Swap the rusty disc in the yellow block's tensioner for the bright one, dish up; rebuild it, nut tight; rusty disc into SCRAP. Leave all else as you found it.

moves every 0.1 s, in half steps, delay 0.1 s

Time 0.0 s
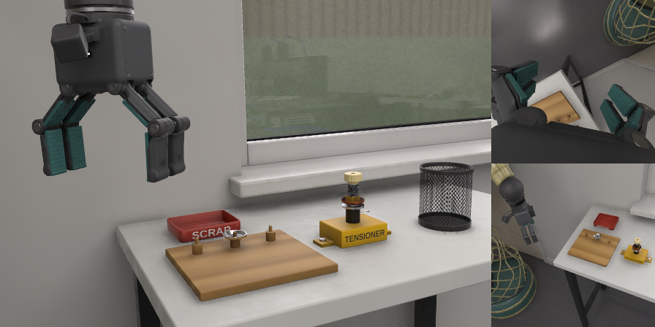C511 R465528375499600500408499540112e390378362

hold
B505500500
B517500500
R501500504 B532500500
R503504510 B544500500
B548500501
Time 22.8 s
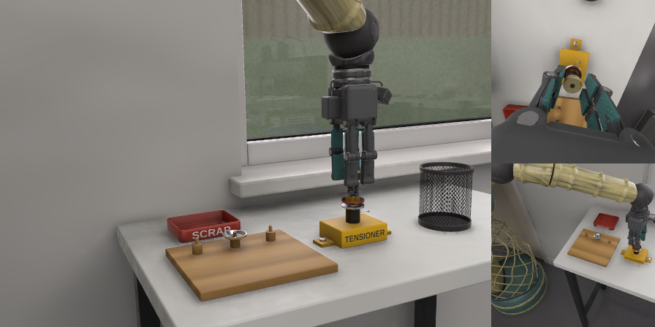C511 R543546460500600500514500401037e476440372

R499498502502610501500
R497498501501610498500
R496496501501610498500
R497496501500610500500
R498498499502610501500
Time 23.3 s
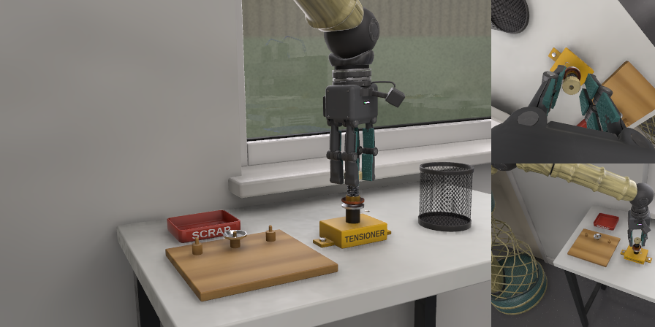C511 R543547460500600500422500437037e470435381

R500498500501610498500
R498498499501610498500
R497496501500610500500
R498498499500610500500
R499498502500610500500
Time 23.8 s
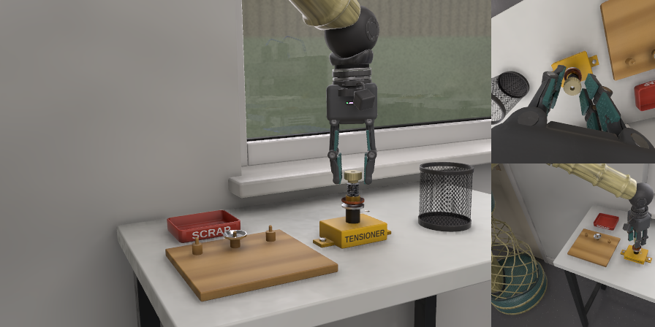C511 R543547459500600500403500525037e462431391

R497500501500610500500
R498498499501610498500
R498496499501610498500
R498496499501610498500
R497498501502610501500
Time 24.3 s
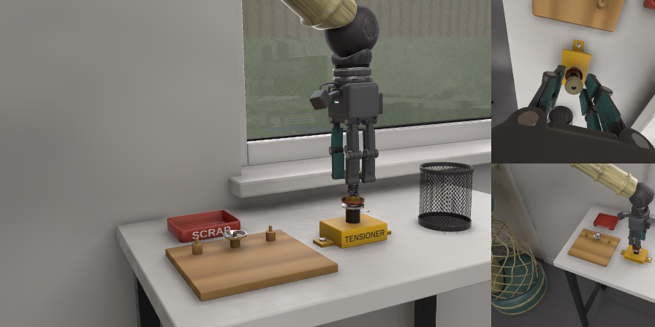C511 R543546459500600500482500598037e454431403

R497500501502610501500
R498500499501610498500
R498498499501610498500
R497496501500610500500
R497498501500610500500
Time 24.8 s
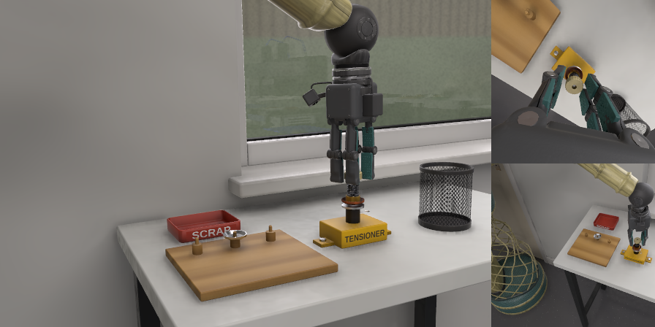C511 R543547460500600500575500566037e446434414

R500500500501610498500
R498500499501610498500
R498498499500610500500
R497496501500610500500
R498498499501612498500
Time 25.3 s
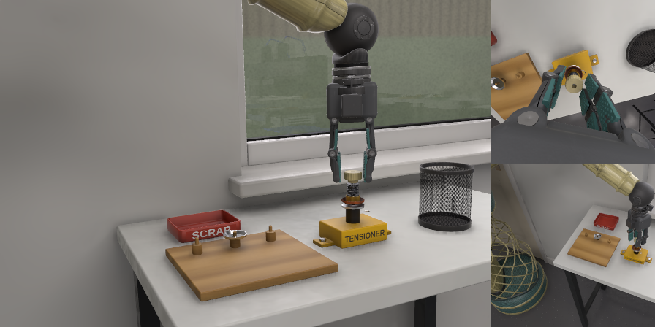C511 R543546460500600500595500469037e439440424

R498500499501602498500
R498500499501564498500
hold
R500498500500504500500
R500498500500500500486
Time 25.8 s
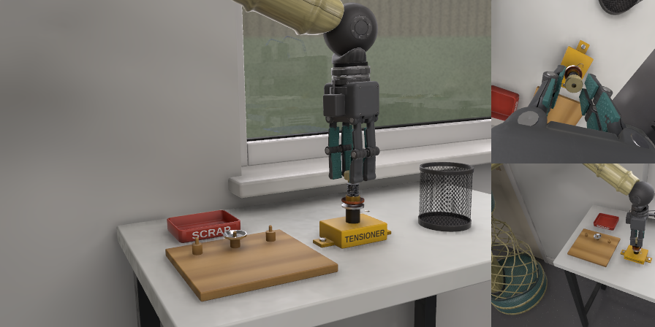C511 R543546460500600500553500415037e435444430

R498500499
hold
R498498499
hold
hold
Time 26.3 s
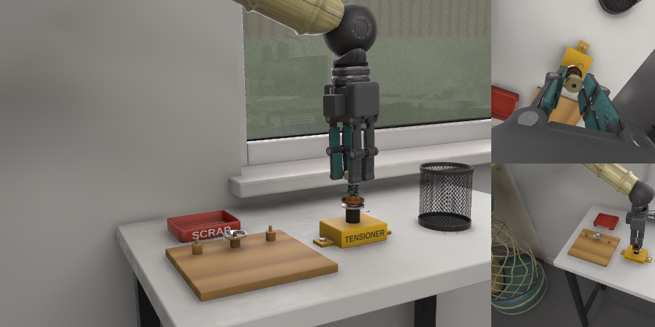C511 R543547460500600500552500415027e436444429

hold
R498498499500500500494
hold
hold
R500498500500454500500
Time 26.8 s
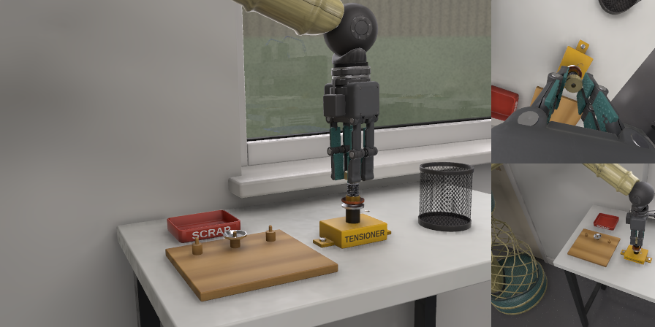C511 R543547460500600500553500415027e435444429

R500498500499408502500e516482478
R498498499499392502500
R498498499499390502500
R497498501499390502500
R497498501499388502500
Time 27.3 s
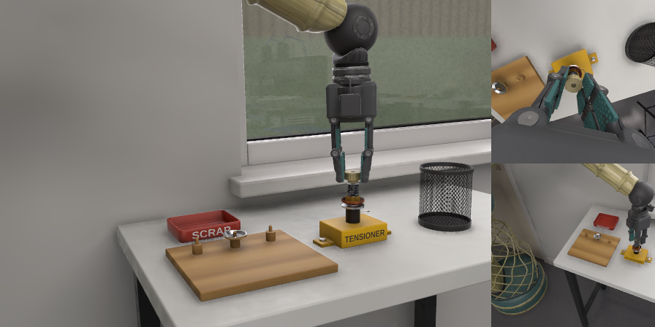C511 R544546459500600500599500483027e439439424

R497498501499390502500
R496498501499390502500
R496498501497390501500
R496498501497388501500
R494498500497388503500
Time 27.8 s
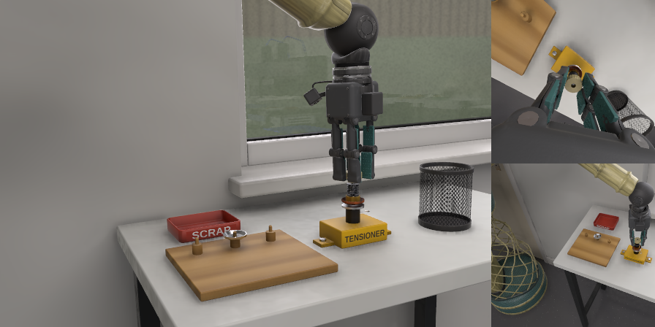C511 R544546460501600500565499576027e446433414

R494498498499390504500
R494500498499390504500
R494500498497390501500
R494500498497388501500
R495500496497390503500
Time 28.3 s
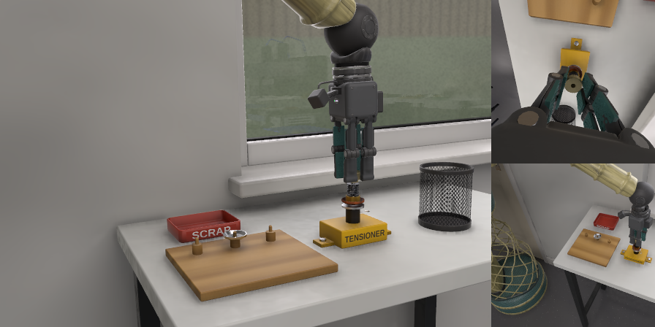C511 R544546460501600501468500595026e454430402

R495500496497390503500
R495500496497390501500
R495500496497390501500
R496500494497388501500
R496500494497388501500
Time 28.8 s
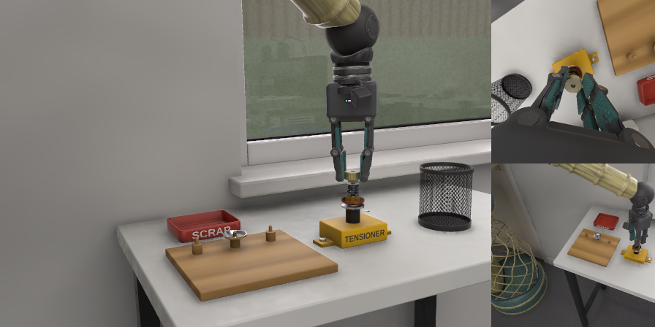C511 R544546460500600501402500521026e463431390

R496500494497390501500
R496502494498390499500
R496502494498390499500
R498502495497390501500
R498502495497390501500
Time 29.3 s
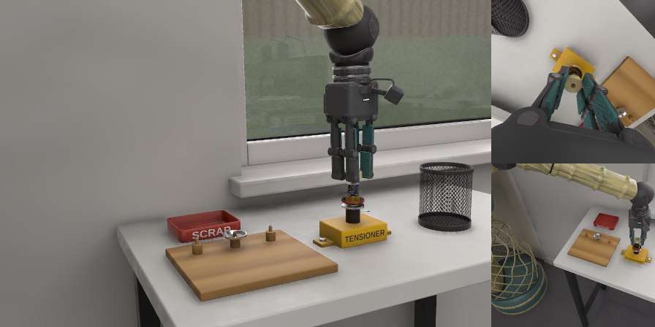C511 R543546460500600501432501427026e470435380

R498502495498390499500
R498502495498390499500
R498502495496388501500
R497502497496390501500
R497502497496390501500
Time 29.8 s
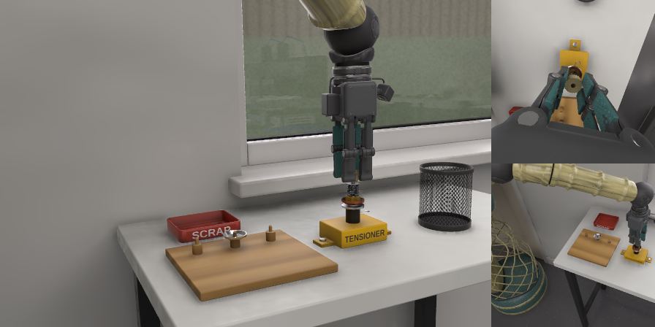C511 R543545460500600501528501404026e476440371

R497502497496396499500
R497502497498436499500
R497502497498476499500
hold
hold
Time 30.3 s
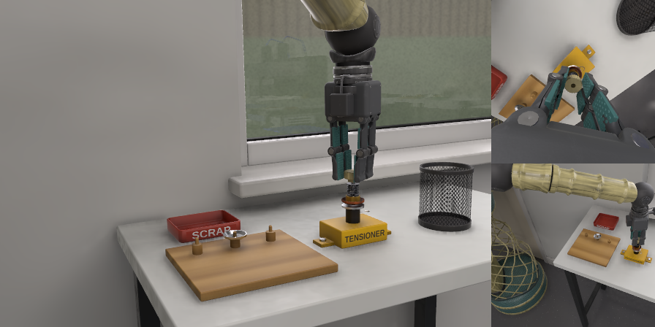C511 R543545460500600501578501437026e479444367

R497496497
R497490497
R497482497
R496474494498502499500
R495470477498506499500
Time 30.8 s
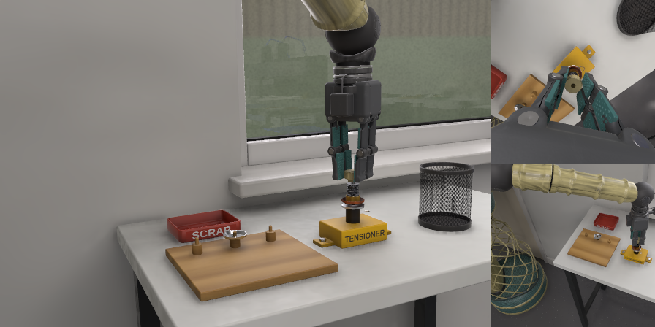C511 R544545460499600501578501437026e479444366

R493468453498512499500
R493472417498514499500
R493482381496514499500e512482405
R501510358494516500500
R495488473503500499500 B500500500
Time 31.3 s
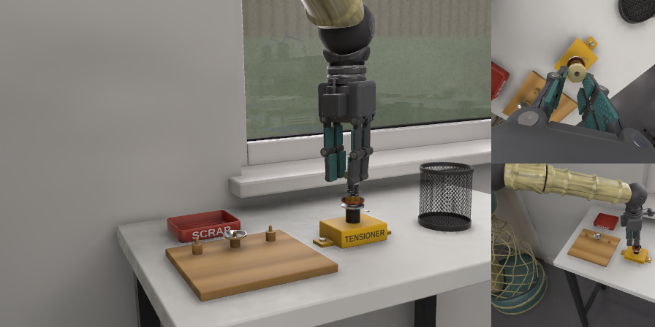C511 R539545454499600502575502433028e480439354

hold
R491492537
hold
R472502543
R463480527495500496503
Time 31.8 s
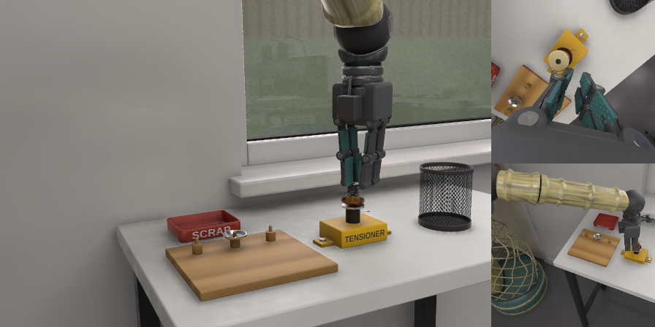C511 R545546450499600504574504433018e479438354

R461462516491500497500
R466454512489500496524
R475456512492500497500
R483466505
R491480501
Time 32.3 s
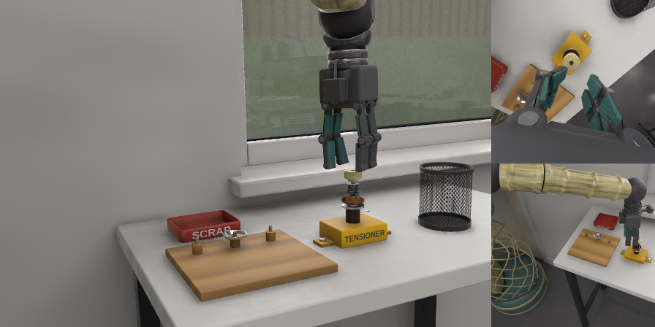C511 R540538452501600498575498434046e475430360

hold
hold
hold
hold
hold
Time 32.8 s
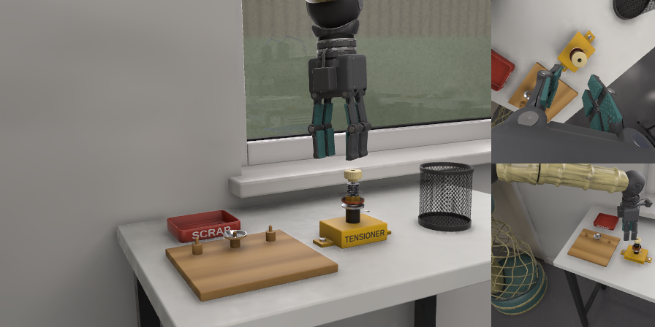C511 R537535454502600498575497434048e476432359

hold
hold
hold
hold
hold
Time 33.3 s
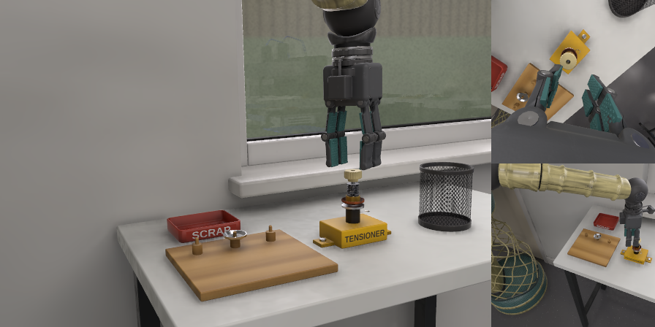C511 R542538451500600498575499433048e478437358

hold
hold
hold
R488496504
hold
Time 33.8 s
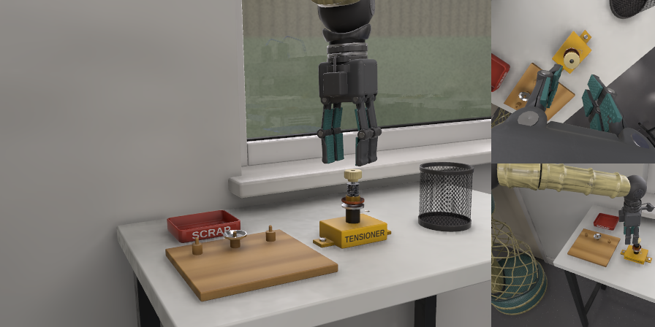C511 R540537452501600498575498434048e477433359

hold
hold
hold
hold
hold
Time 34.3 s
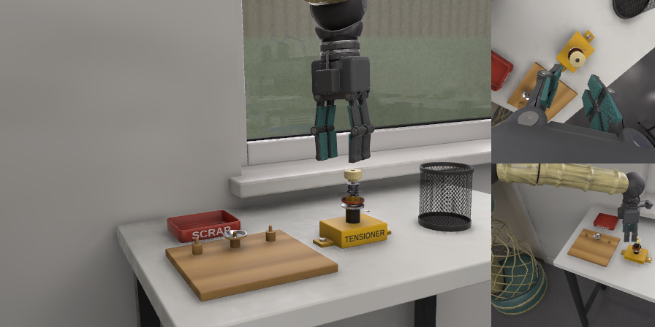C511 R538536453501600498575498434048e478435359

R513510494503548503497
R504504499506594502500
R496494505504610499500
R489492507501610498500
R489492509500612500500
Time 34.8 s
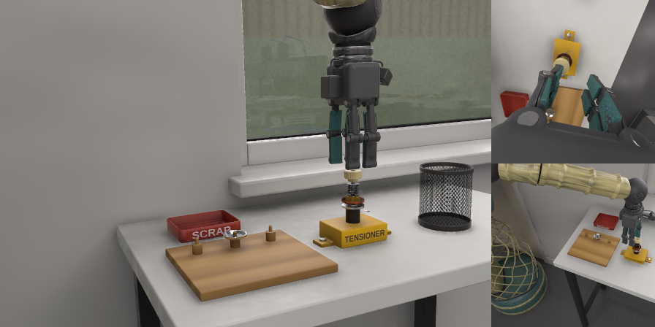C511 R541538452499600501519501402045e476433362

R490494509500612500500
R494498506498612499500
R498500506499612497500
R502502505501610498500
R505504504500610500500e486504540
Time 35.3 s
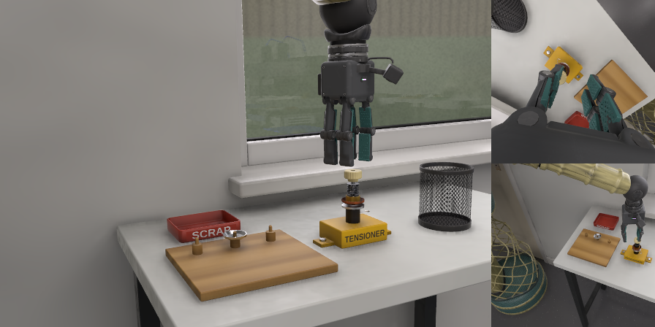C511 R540537454500600500424500435045e468425373

R510506501500612500500
R515510501502612501500
R514510503502612501500
R506502506500612500500
R499496510498612499500
